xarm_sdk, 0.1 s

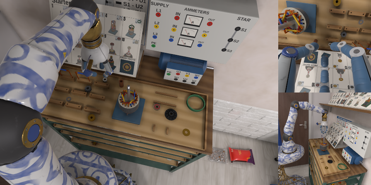R 481 48 238, 0 -2 -100, 40 92 -1, 30, tips 0 -23 147, 20 11 147, -20 12 147. Base. Camera 120 -158 797, 48 7 -87, 22 -97 4
arm.set_servo_cartesian([481.1, 48.2, 237.9, -179.2, 0.6, 156.6])
arm.set_gripper_position(177)
arm.move_thumb(0.0, -22.9, 146.7)
arm.move_index(19.8, 11.1, 146.8)
arm.move_middle(-19.7, 11.6, 146.7)
base.move(0.0, 0.0, 0.0)

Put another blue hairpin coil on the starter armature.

arm.set_servo_cartesian([499.2, 98.8, 210.7, -180.0, 0.1, 130.6])
arm.set_gripper_position(176)
arm.move_thumb(0.0, -22.3, 146.7)
arm.move_index(19.3, 11.7, 147.1)
arm.move_middle(-19.7, 11.7, 146.7)
